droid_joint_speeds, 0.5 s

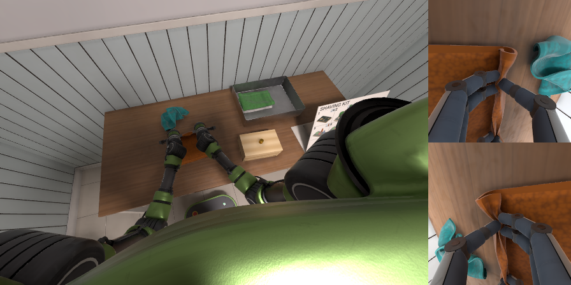R joints -24 -3 90 -48 -31 -127, 573 -79 34, 46 0 -89, -89 1 -46, 0, tips 0 -7 142, 12 7 145, -12 8 145. L joints -25 -3 89 -49 -31 -125, 573 68 34, 46 0 -89, 89 0 46, 0, tips 0 7 141, 12 -8 144, -12 -8 144. Torso joints 741. Base. Camera 91 -19 875, 41 -13 -90, -31 -95 0

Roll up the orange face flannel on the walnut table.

[-0.10, -0.13, -0.12, -1.29, 0.03, 1.28, 1.00, 0.000, 0.000, 0.000, 0.000, 0.000, 0.000, 0.000, 0.000, 0.000, -0.10, -0.13, -0.12, -1.22, 0.02, 1.21, 1.00, 0.000, 0.000, 0.000, 0.000, 0.000, 0.000, 0.000, 0.000, 0.000, 0.000, 0.000, 0.000, 0.000]
